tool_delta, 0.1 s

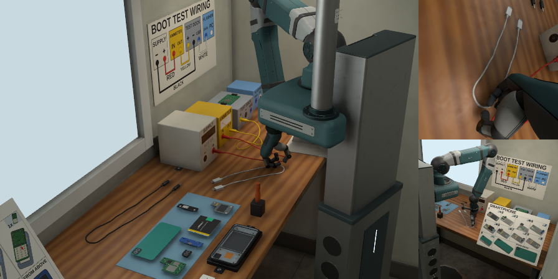R 226 927 1643, 57 81 11, -82 57 -2, 3, tips 17 31 108, 19 55 104, 6 43 73. Base. Camera 1755, -2 45 89, 100 4 0

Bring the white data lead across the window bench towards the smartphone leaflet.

R499501502500500500508t500500499i497517505m500500501 B500500500
